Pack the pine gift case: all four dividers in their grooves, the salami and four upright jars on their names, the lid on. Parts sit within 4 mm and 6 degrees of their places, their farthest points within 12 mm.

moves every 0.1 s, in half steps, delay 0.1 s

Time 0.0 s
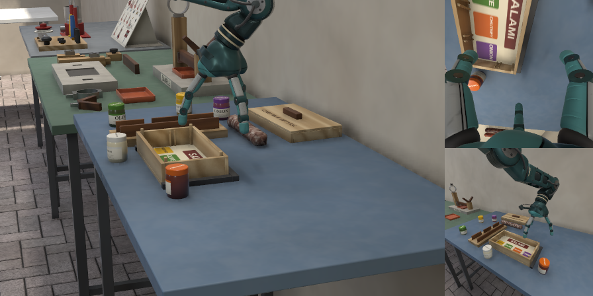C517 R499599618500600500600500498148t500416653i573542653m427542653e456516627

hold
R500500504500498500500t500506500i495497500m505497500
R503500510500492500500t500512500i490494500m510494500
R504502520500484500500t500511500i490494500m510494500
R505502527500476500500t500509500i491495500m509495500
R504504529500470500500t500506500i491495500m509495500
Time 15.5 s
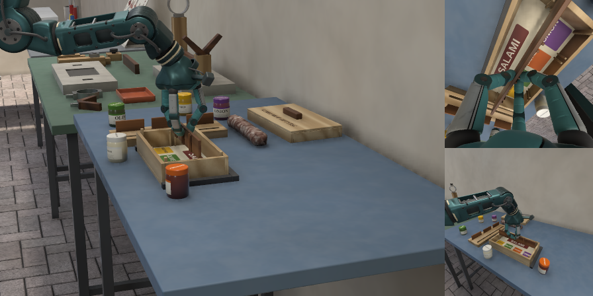C517 R476609637503600500404503471005t500485652i508504650m492504650e391553638

Ri485476483m514477485
Ri485476483m514477485
R498504501i485476483m514477485
Ri485476483m514477485
R498504501i485476483m514477485
R498510501503500501500i485476483m514477485
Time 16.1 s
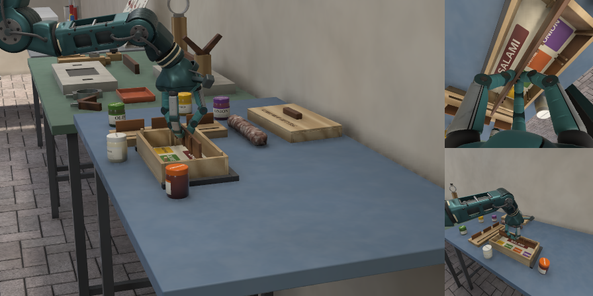C517 R476610637503600500404503471005t500485652i508504650m492504650e392553637

R496516502i485476484m514477485
R496524502i485476483m514477485
R496532502i485476483m514477485
R496534502i485476483m514477485
R496532502i485476484m514477485
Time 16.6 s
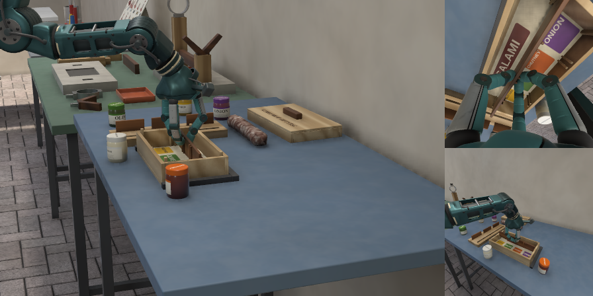C517 R476615637503600502404503472005t500485652i508504650m492504650e392553637

R496528502i485476484m514477485
R496524502i485476484m514477485
R496516502i485476484m514477485
Ri485476484m514477485
R498508501i485476484m514477485
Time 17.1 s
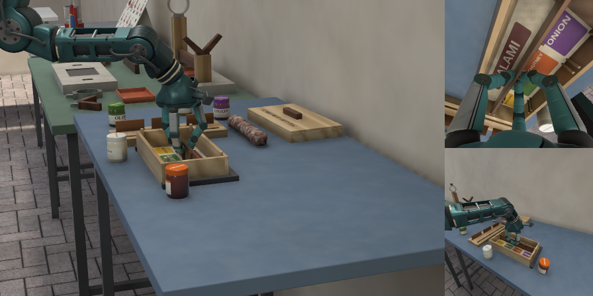C517 R476619637503600502404504472005t500485652i508504650m492504650e392553637

R498506501i485476484m514477485
Ri485476484m514477485
Ri485476484m514477485
Ri485476484m514477485
Ri485476484m514477485
Rt500530481i486484488m514485489
R498504501t500511495i496494497m504494497
Rt500499500i501500500m499500500
R498502501t500499500i501501500m499501500
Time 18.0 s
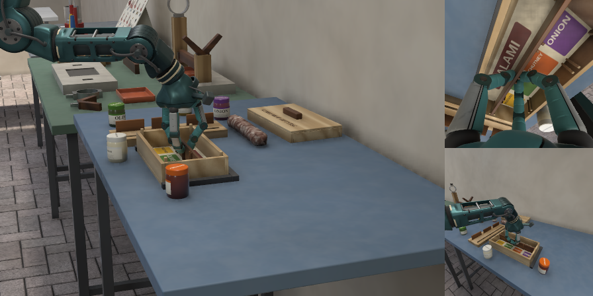C517 R476619637503600502404503471006t500483652i508504650m492504650e392553637

R498498501t500499499i502501500m498501500
R500488500t500499499i502501500m498501500
R500474504t500497499i507504500m493504500
R502458521500498500500t500496499i509505501m493504501
R504450543501492502500t500497500i508504502m493504502
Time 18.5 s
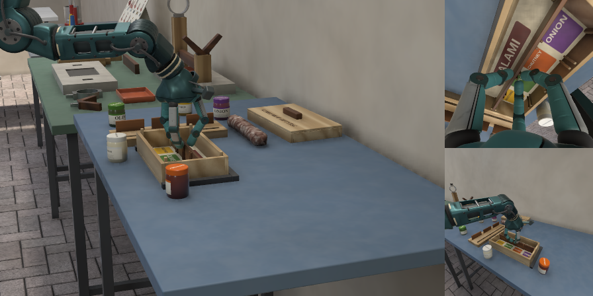C517 R475615638502600502404503471017t500479652i513507650m487507650e391553637

R510460571499484503500t500500501
R514478595498478501500m497502501
R515490605500476500500m498501501
R514496608501474502500
R513498606501474502500
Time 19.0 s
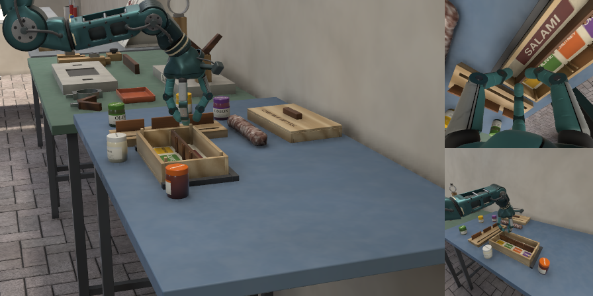C517 R478607661501600501411501455027t500478653i519511652m481511652e396553640

R513500606500474500500
R515500605500476500500
R515502605501476502500
R515504605501476502500
R512506600500476500500
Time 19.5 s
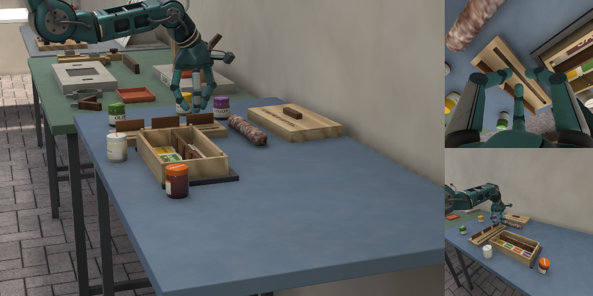C517 R482608690500600500424500435027t500478653i519511652m481511653e408550648

R510508579500484500500
R507510555502492499500
R503508532
R502506512
R501504502
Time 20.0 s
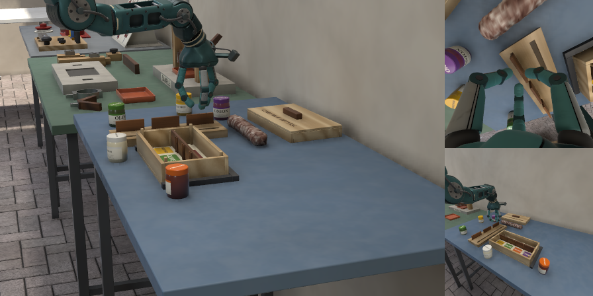C517 R483610707500600500432500427027t500478653i519511652m481511653e416546658

hold
hold
hold
R500510500
R497520499
R497528499
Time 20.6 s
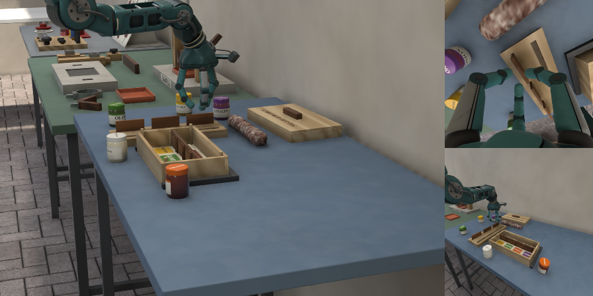C517 R483611707500600500432500427027t500478653i519511652m481511653e417545658

R498532501
R498524501
R500512500
R500504500
hold
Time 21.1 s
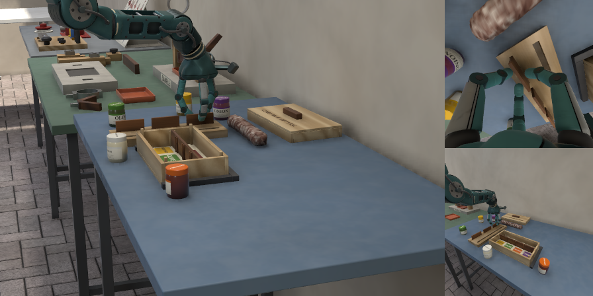C517 R483618707500600500432500427027t500478653i519511652m481511653e417545659

hold
Rt500506500i496498501m504497500
hold
Rt500506500i496498500m505497500
Rt500506500i495497500m505497500
Rt500505500i495497500m505497500
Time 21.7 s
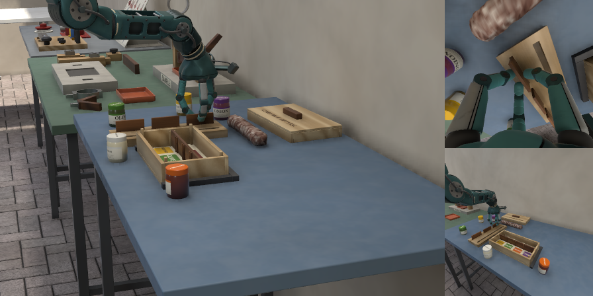C517 R483618707500600500432500427017t500484653i515509653m485509653e417545659

Rt500506500i495497500m505497500
Rt500502499i498499499m505497499
Rt500500499m505497500
Rm505497500
Rt500501500m501499499
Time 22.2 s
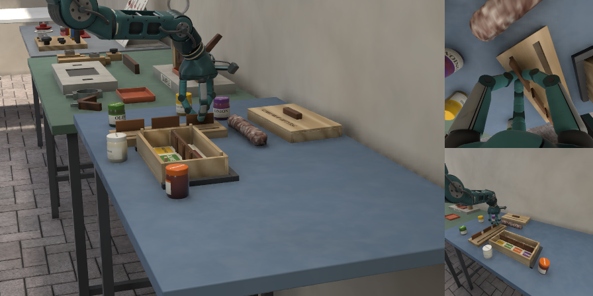C517 R483618707500600500432500427008t500489653i513507653m491505653e417545659

Rt500512494i483490490m514492489
Rt500523487i470483478m527484477
Rt500528480i462478466m534480467
Rm533481468
R500494500
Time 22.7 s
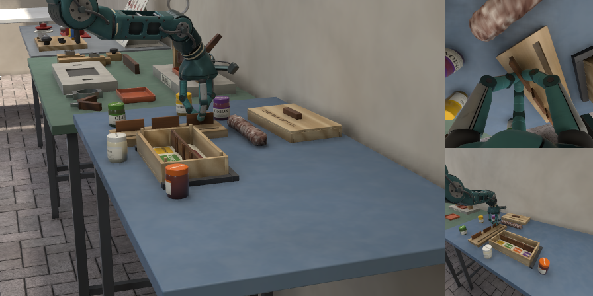C517 R483618707500600500432500427001t500494651i512507652m495503651e417545659

R500482500
R498464492
R497444481
R496440457
R491452428
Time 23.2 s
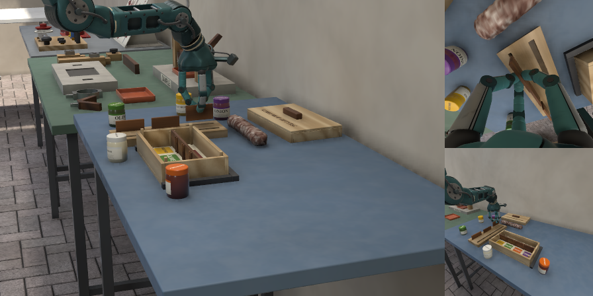C517 R483610705500600500432500427000t500494650i511507652m495503651e415546657

R487468407
R485480399
R486492397
R487498398
R485500399
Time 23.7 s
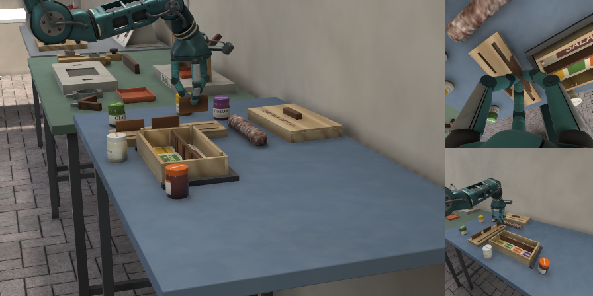C517 R480602681501600501432501427000t500494650i511507652m495503651e406551645

R487500398
R487500398
R487500398
R487502398
R487502398
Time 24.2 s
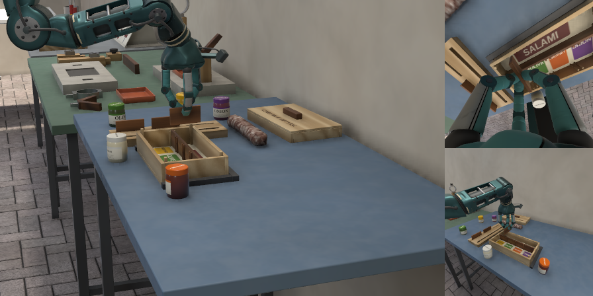C517 R476602653500600501432501427000t500494650i511507652m495503651e398553638

R485504399
R487508403
R490510417
R492512437
R496512462
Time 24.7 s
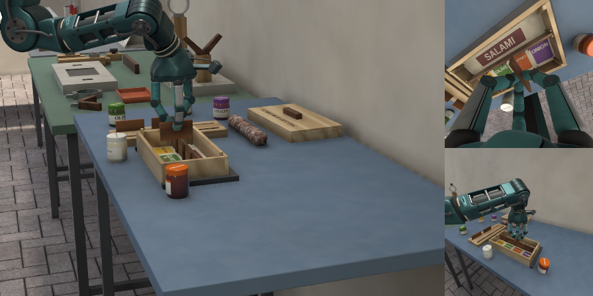C517 R473603626500600501432501427000t500494650i511507652m495503651e398553634

R498510483
R500506496
hold
hold
R500500500
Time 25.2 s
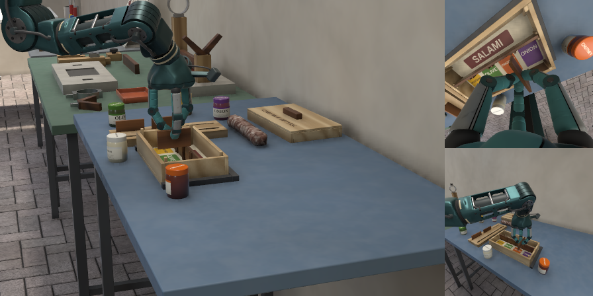C517 R472605621500600500432500427000t500494650i511507652m495503651e399552633

hold
R500502500496500497500
R501506502492500493500
R501508502491502491500
R501508502
R500508500
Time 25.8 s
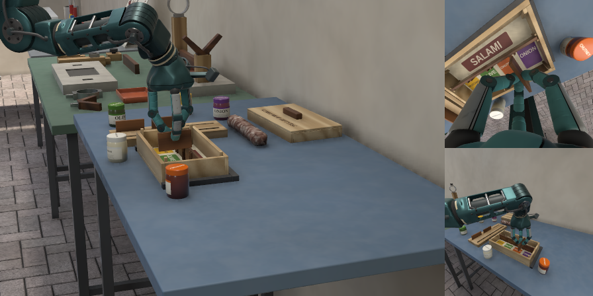C517 R473606621504600495431500428000t500494650i511507652m495503651e396553634

R499506498
R499506498
R500510500499500503500
R498510501
R500508500499500503500
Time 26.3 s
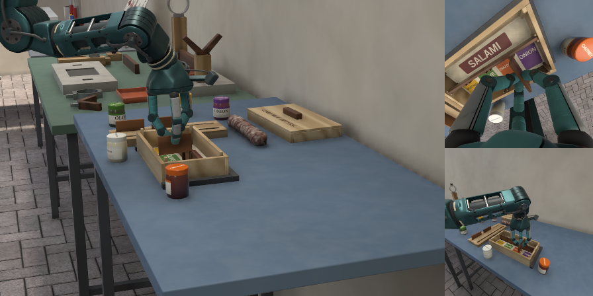C517 R473609620504600495431499428000t500494650i511507652m495503651e396553634

R500506500
hold
hold
R503508501501500502500
R503516501499500503500
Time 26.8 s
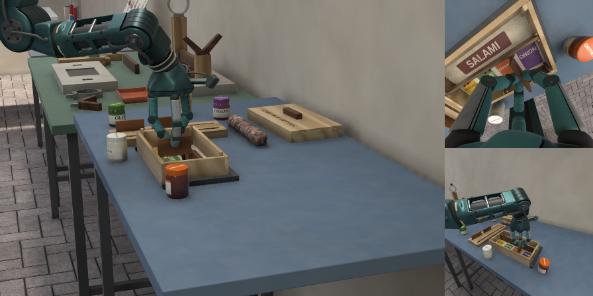C517 R472610621503600494431498428000t500494650i511507652m495503651e397553634

R503524501
R503528501
R502530499
R502530499
R502526499
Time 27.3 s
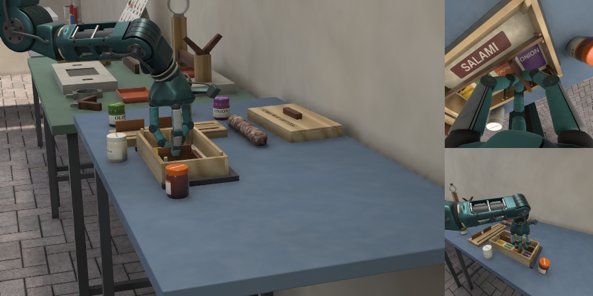C517 R472615621502600494431497428000t500494650i511507652m495503651e398553634

R502522499
hold
hold
R502506499
R502504499
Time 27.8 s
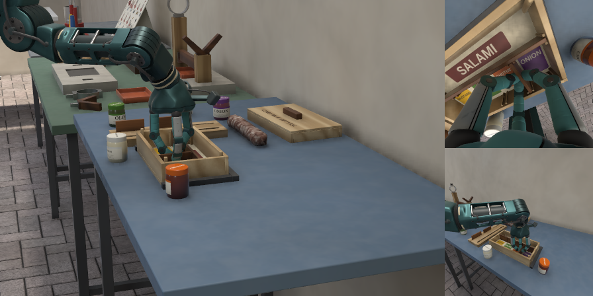C517 R473618621502600494431497428000t500494650i511507652m495503651e398553634

hold
hold
R502502499t500522485i466480472m529483473
Rt500510493i479488485m516491487
R502500499t500495500i496498497m498501499
R503500496t500489502i503502500m491505502
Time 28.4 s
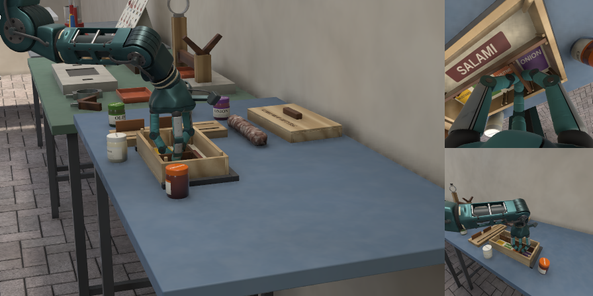C517 R473618621502600494431497428001t500493650i512507652m494503650e398553634

R503498496m491505502
R501494497t500492502m492505502
R500486500t500498501
R498476501m499501500
R499460503
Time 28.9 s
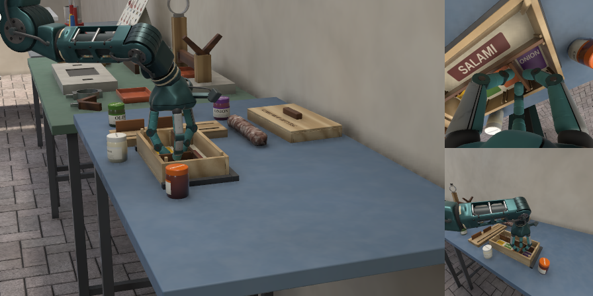C517 R473616620502600494431497428018t500482652i515508652m484509652e398553634

R501446502m501499500
R501448502
R498460501
R498476501
R500490500
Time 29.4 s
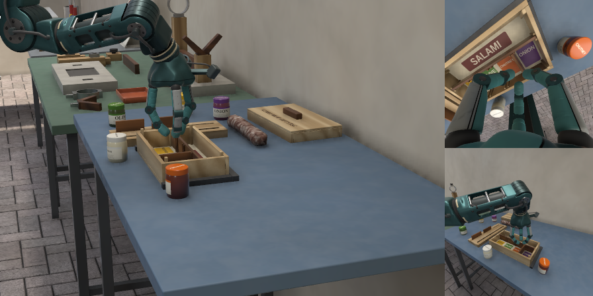C517 R473604621502600494431497428017t500483653i515508652m485508652e398553634

R502496499
hold
hold
hold
B500500503
B501500513
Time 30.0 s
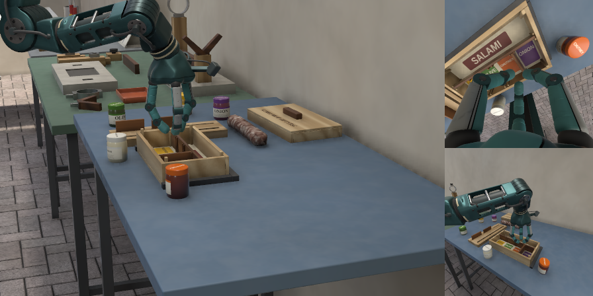C517 R473603621502600494431497428017t500483653i515508652m485508652e398553634

B502500528
R501500502 B502500543
R502500504 B503500555
R500500504 B504500563
B504500569
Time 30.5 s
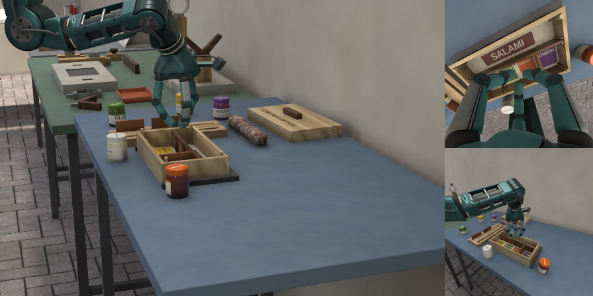C517 R476603637503600494442497418017t500483653i515508652m485508652e399553638

B504500571
R500500500500498500500 B504500571
B504500568
B504500563
B503500553
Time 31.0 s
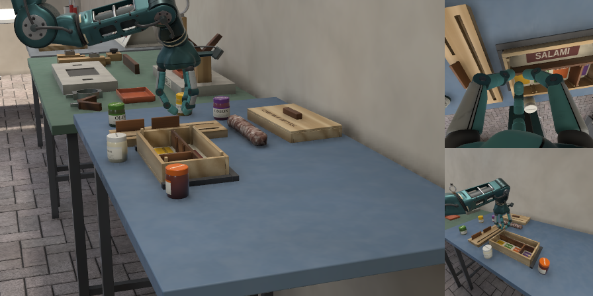C517 R474603666504600495467497406017t500483653i515508652m485508652e401553647

B502500541
B502500528
B501500513
R501500497500502500500
hold
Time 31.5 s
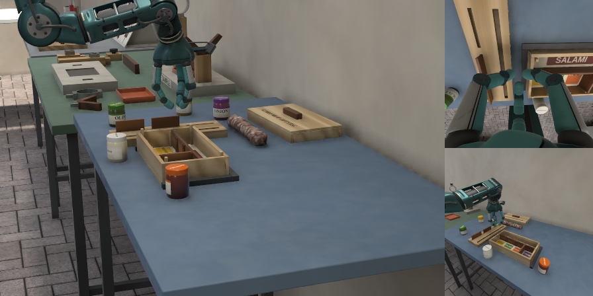C517 R471603678504600495478497403017t500483653i515508652m485508652e400553652

hold
hold
R500500500
hold
hold
R496500509500502500500t500496500i504502500m496502500
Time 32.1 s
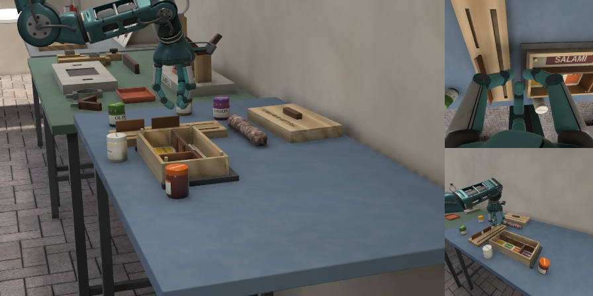C517 R471603678504600495477497403017t500483653i515508652m485508652e400553651

R491500521500506500500t500495500
R487500532501514502500i504502500m496502500
R486502537503522501500
R483502541503528501500
R481504542504532503500
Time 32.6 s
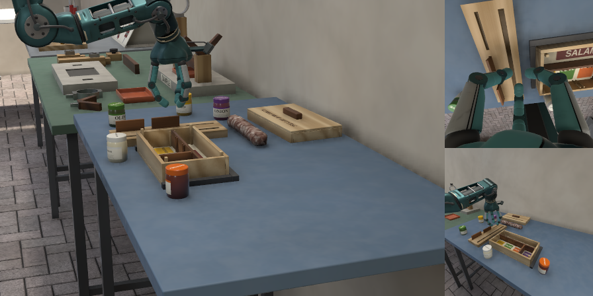C517 R468604685503600496464497407027t500478653i519511652m481511652e398553652

R482506543504534503500
R482508543504532503500
R481510542504530500500
R484514538504528500500
R487520532503520501500
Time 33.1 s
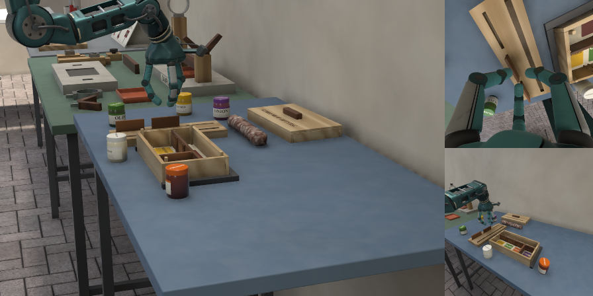C517 R463606697501600499438499422027t500478653i519511652m481511652e394553652

R490524523501512502500
R493520513
R500510504502502499500
R500504500
hold
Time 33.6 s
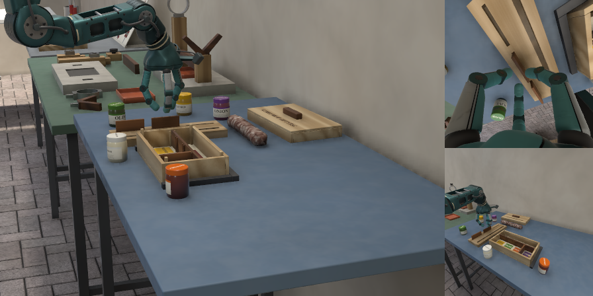C517 R462610701500600500432500427027t500478653i519511652m481511652e394553653

hold
hold
R500510500
R500522500
R499530498
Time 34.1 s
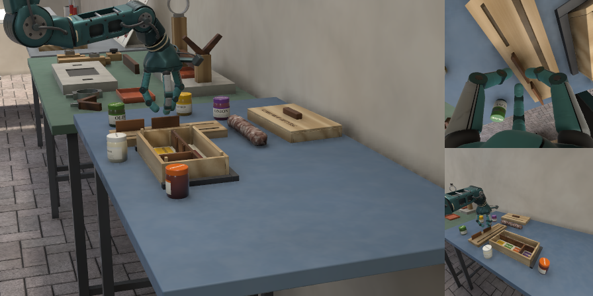C517 R461612701500600500432500427027t500478653i519511652m481511652e393553653

R500530500
R500522500
R500512500
hold
hold
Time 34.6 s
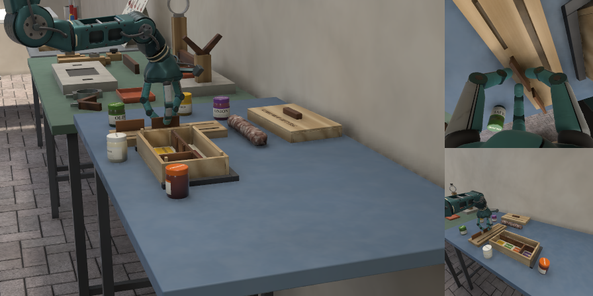C517 R461618701500600500432500427027t500478653i519511652m481511652e394553653

hold
Rt500505500i496498500m504498500
hold
Rt500505500i496498500m504498500
Rt500505500i496498500m504497500
Rt500505500i496498500m504497500
Rt500505500i496498500m505497500
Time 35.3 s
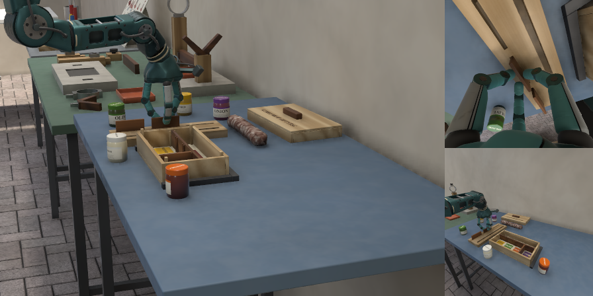C517 R461618701500600500432500427017t500484653i515509652m485508653e394553653

Rt500505500i496497500m505497500
Rt500505500i499500500m505497500
Rt500506500m501499500
Ri498499499m502499499
Rt500511493i482490490m515491490
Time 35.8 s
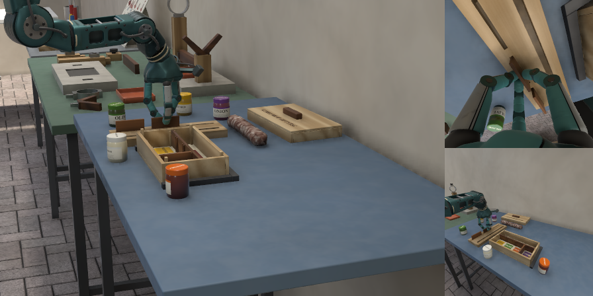C517 R461618701500600500432500427007t500491653i514508654m491505653e394553653

Rt500521485i469482477m528484478
Rt500528477i461478465m535480466
Rt500527479i463478466m533481468
R500494500
R500482500
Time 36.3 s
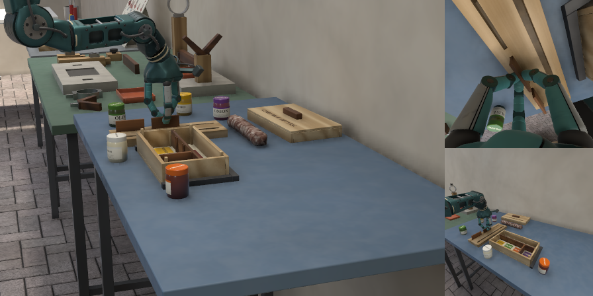C517 R461618701500600500432500427000t500494651i511507652m495503651e394553653

R501462493
R503442480
R504440455
R506452425
R509470405
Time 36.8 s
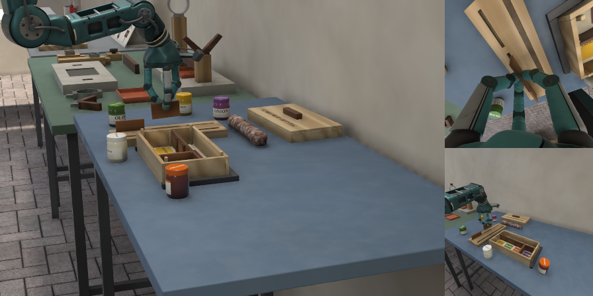C517 R462606696500600500432500427000t500494651i511507652m495503651e392553651

R509482398498498501500
R509492398
R509498398
R509500398
R509502396
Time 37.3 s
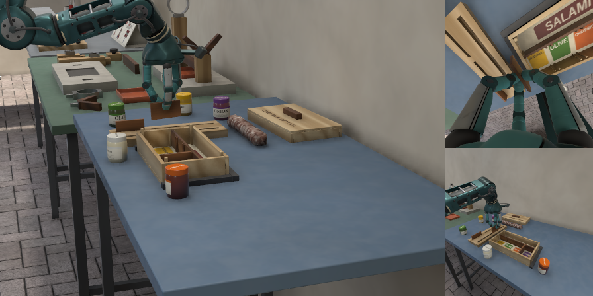C517 R465602668500600500432500426000t500494651i511507652m495503651e388554649

R509504398
R509506401
R509510414
R507514435
R505512461
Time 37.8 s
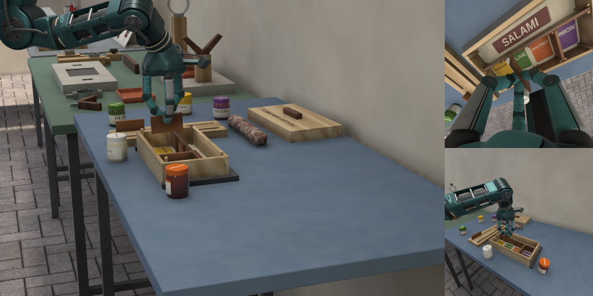C517 R467603641500600500432500426000t500494651i511507652m495503651e393553648

R501510484
R500506496
hold
hold
R503504501495502498500
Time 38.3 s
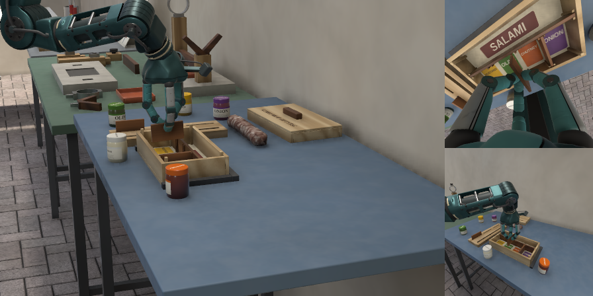C517 R468605636500600499432500426000t500494651i511507652m495503651e394553647

R504506500491502496500
R503508501494500497500
R498508501
R497508499
R499506498
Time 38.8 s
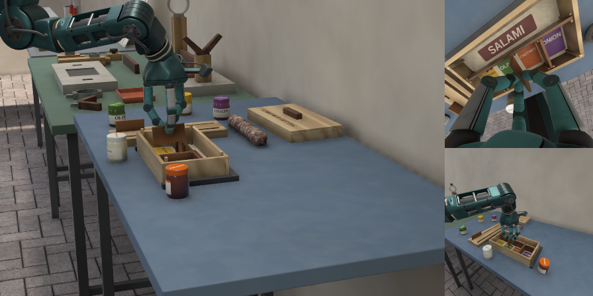C517 R468607636502600495432498427000t500494651i511507652m495503651e393553647

R500508500499500503500
R500510500
R500508500499500503500
R500506500
hold
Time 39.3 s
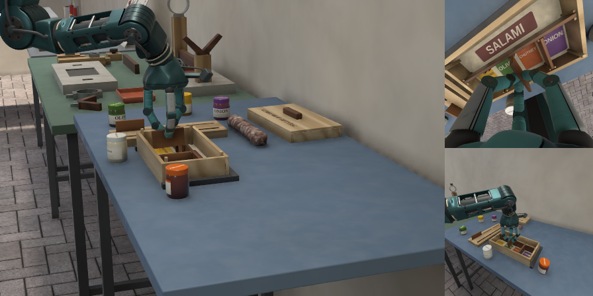C517 R468609636500600495432496427000t500494651i511507652m495503651e393553647

hold
R503510501499500503500
R503518501
R503526501i463479467
R503530501
